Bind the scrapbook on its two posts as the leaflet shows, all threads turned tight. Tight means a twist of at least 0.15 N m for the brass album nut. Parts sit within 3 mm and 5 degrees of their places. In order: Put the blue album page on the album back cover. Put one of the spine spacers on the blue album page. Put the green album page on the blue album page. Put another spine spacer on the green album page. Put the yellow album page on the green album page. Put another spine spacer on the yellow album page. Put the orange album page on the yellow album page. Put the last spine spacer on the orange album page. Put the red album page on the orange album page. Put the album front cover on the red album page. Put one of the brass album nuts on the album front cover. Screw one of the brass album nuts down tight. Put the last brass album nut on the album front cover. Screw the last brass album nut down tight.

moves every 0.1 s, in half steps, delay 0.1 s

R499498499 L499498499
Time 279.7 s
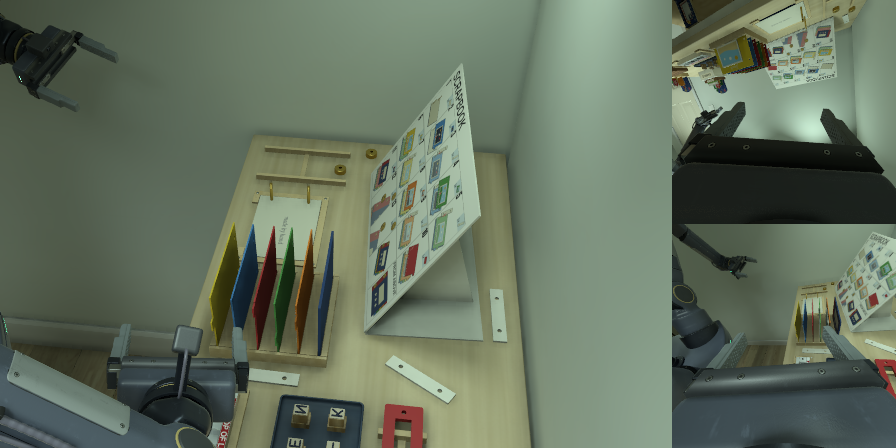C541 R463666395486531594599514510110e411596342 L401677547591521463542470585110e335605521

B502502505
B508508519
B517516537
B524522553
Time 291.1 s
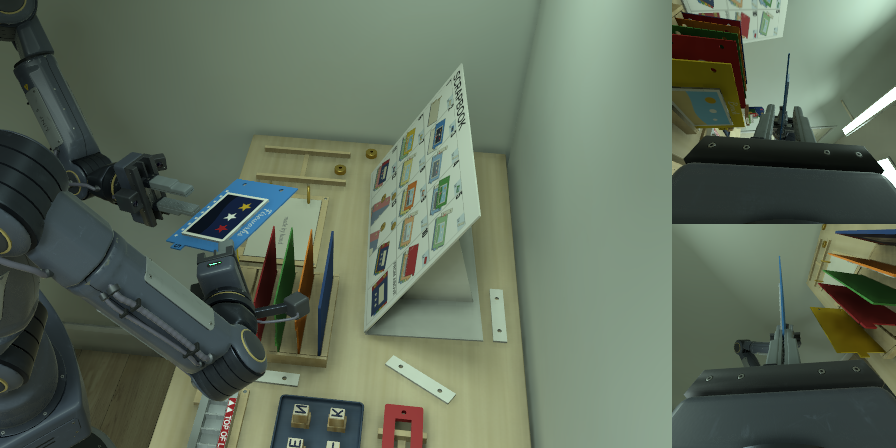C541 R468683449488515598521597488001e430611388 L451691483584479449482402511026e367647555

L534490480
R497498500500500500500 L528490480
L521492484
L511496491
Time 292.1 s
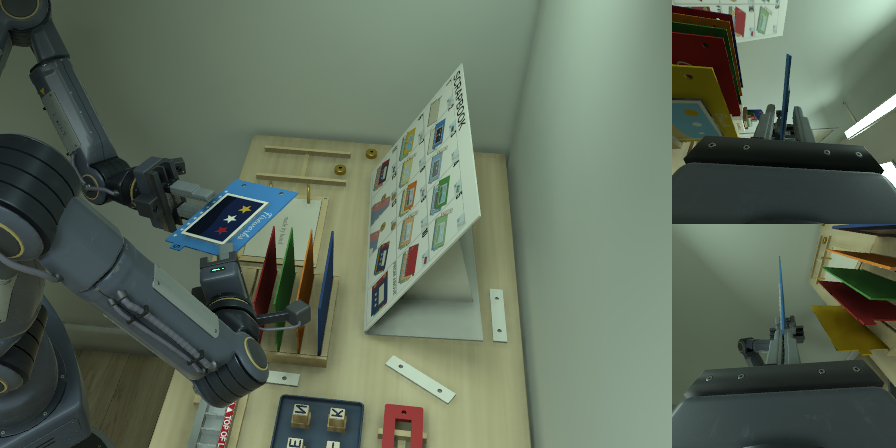C541 R468684449487513598518598489001e432611388 L459688478584479449482402511026e374647551

hold
hold
hold
hold
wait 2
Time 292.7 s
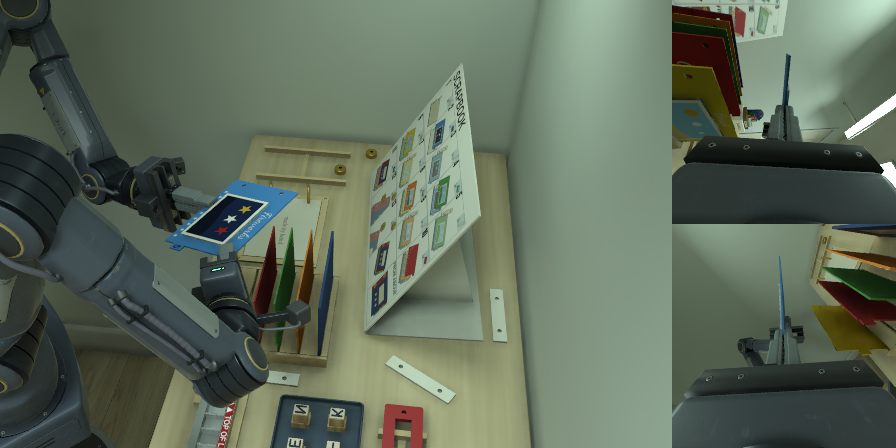C541 R468684449487513598518598489001e432611388 L459688477584479449482402511002e373647551

hold
hold
hold
R497498500500500500514
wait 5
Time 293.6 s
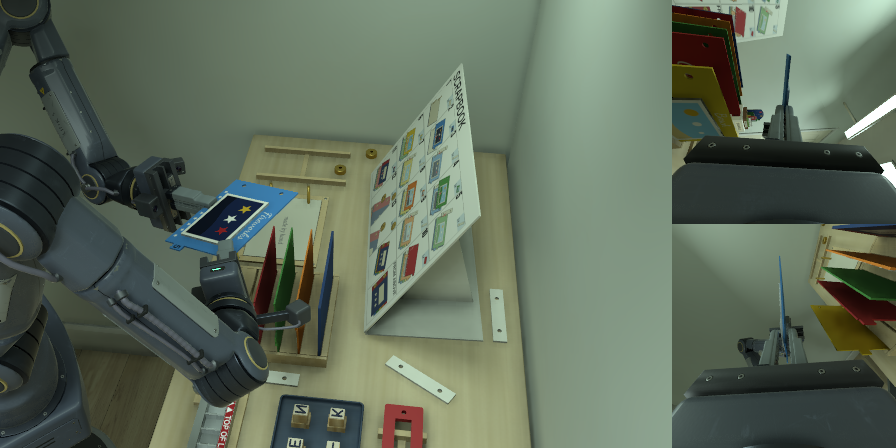C541 R468684449487513598518598489015e431611388 L459688478584479449482402511001e373647551

R500498492
R501496479
R502494463 L500502511500498500500
R502492452 L505510530501492504500e487504510
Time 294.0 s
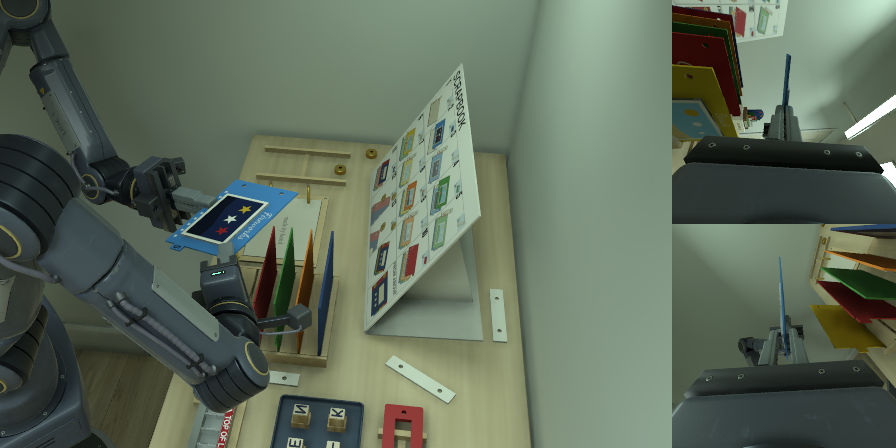C541 R468683446487513598518598489015e431611388 L459688478584480449482402511001e373647551

R502492452 L512520556503486508500
R501492462 L518528582504480513500
R500496477 L520534597504476515500
L520538606504472515500
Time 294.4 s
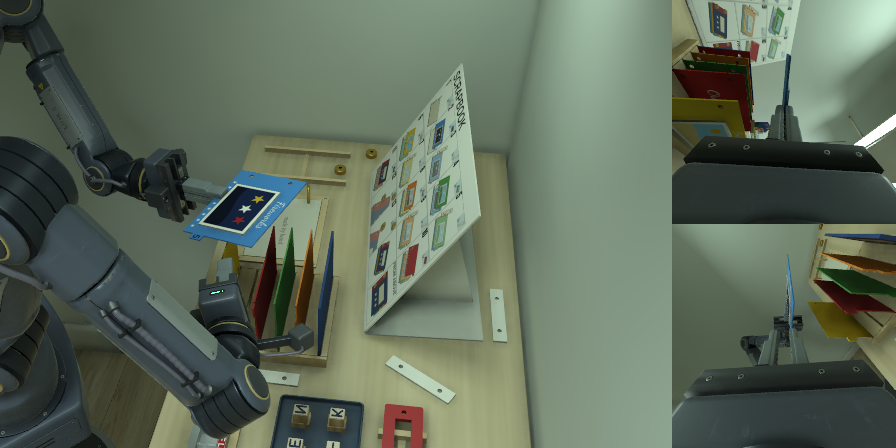C541 R469682437487513598518598489015e431611387 L463693491590487459489401506001e370647553

L523540609506472517500
L523540609506472517500e483496506
L521548604506474517500e492508509
L517564594506476514500
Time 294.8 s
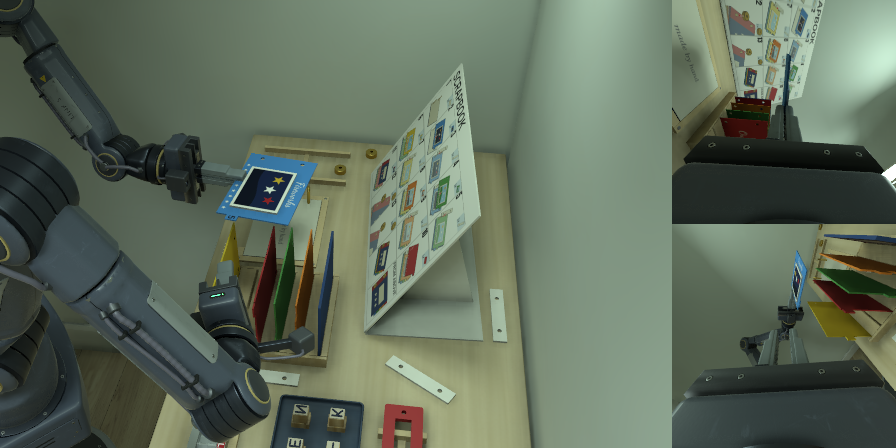C541 R469682436487513598518598489015e431611387 L468702514597500478500400501001e365645554

L512578571504482510500
R499498499 L506588542503488506500
L502578518500494503500
L499558504
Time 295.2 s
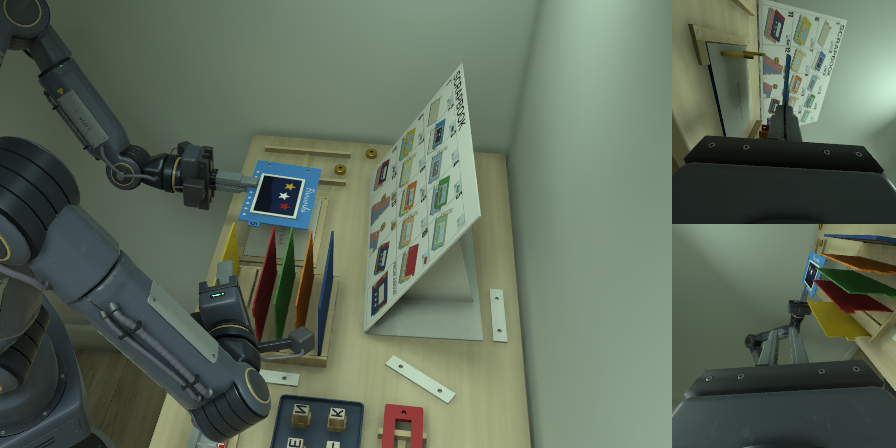C541 R470682437487513598518598489015e431611387 L470719527599507489507400499001e368653557

L499534499
L499514499
hold
hold
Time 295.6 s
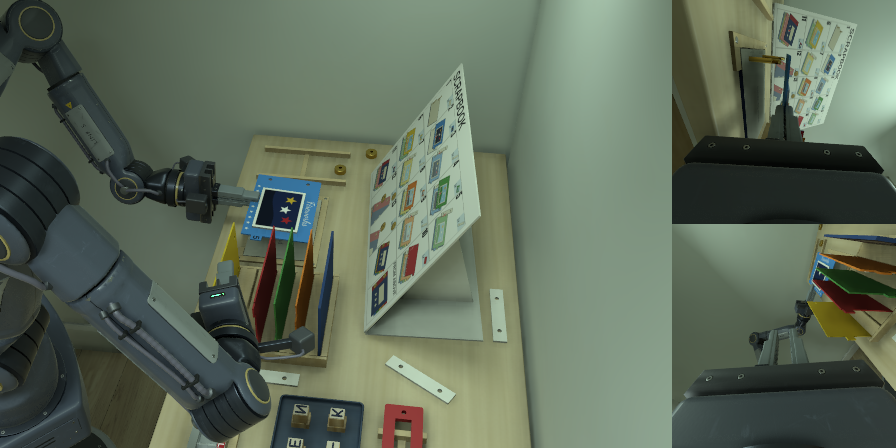C541 R469682436487513598518598489015e431611387 L470726527599507489507400500001e371660558

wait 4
L499496499
hold
hold
L497498500
hold
L499502501
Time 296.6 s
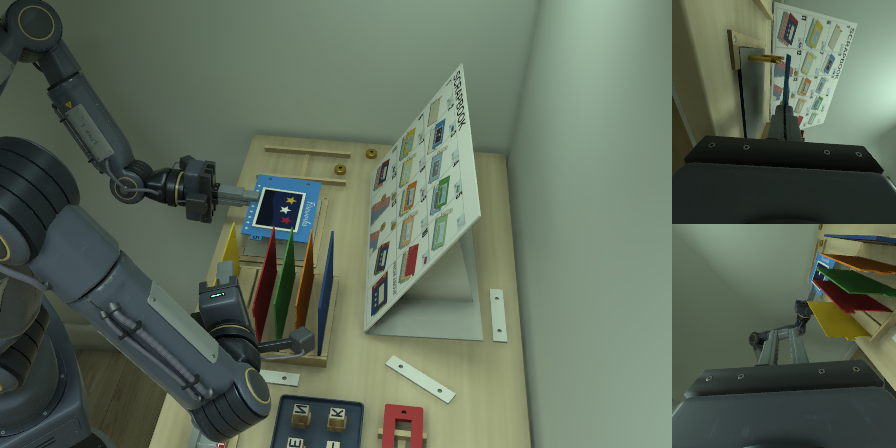C541 R470682436487513598518598489015e431611387 L470725527599507489507400500001e371659558

L499504504501498499500
L499508504e497510506
L497508500e497512506
L499510499500500500500
